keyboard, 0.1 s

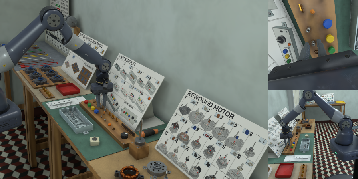R -122 701 1448, 0 100 -1, -84 0 -55, 24. Base. Camera 747, 3 38 92, 100 -8 0

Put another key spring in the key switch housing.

> x17
